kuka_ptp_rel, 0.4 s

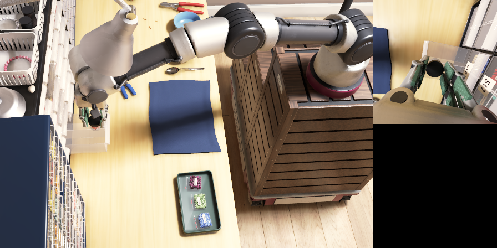R joints 74 64 42 0 71 111, 407 -856 131, 1 -5 -100, -9 -99 5, 38. Camera 1145 -685 1250, -53 7 -84, 7 100 4

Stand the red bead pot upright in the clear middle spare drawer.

PTP_REL {A1 1.29, A2 6.02, A3 -12.61, A4 -0.25, A5 6.55, A6 -4.73}
GRIP(0.1)
